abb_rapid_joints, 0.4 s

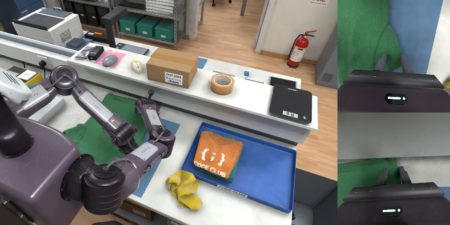R joints 65 9 -85 52 -26 -38 101, 738 -23 18, 71 4 -70, 6 -100 0, 33. L joints 98 -13 -122 93 -63 -13 -160, 414 -89 19, 34 2 -94, 6 -100 0, 40. Torso joints 778. Base. Camera -108 -491 975, 64 28 -72, 40 -92 -1
T_ROB_R: MoveAbsJ [64.9,9.4,-85.0,51.7,-26.3,-38.4,100.6], vmax, fine, tool0;
T_ROB_R: g_MoveTo 33.5;
T_ROB_L: MoveAbsJ [97.8,-13.3,-121.9,92.7,-62.6,-13.0,-160.4], vmax, fine, tool0;
T_ROB_L: g_MoveTo 39.6;
Set_torso [778.2];
Set_base [0.0,0.0,0.0];

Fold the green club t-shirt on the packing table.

T_ROB_R: MoveAbsJ [64.8,9.0,-85.1,51.1,-26.1,-38.2,100.5], vmax, fine, tool0;
T_ROB_R: g_MoveTo 23.5;
T_ROB_L: MoveAbsJ [97.7,-13.1,-122.2,92.6,-62.4,-12.8,-160.7], vmax, fine, tool0;
T_ROB_L: g_MoveTo 29.6;
Set_base [0.0,0.1,0.0];
